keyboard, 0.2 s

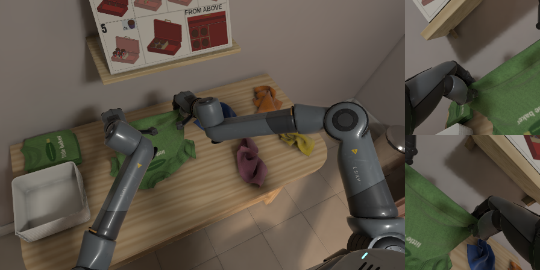R -7 754 630, -11 97 21, -46 -23 85, 0, tips 16 42 122, 24 58 124, 6 60 124, -13 53 121. L -202 744 537, -11 97 23, 44 25 -86, 1, tips 18 -42 122, 25 -59 125, 6 -58 124, -13 -53 121. Base. Camera 1757, 8 81 58, 100 -10 0

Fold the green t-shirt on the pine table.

R> d1 r18 s2 x1 L> d1 r18 s2 x1
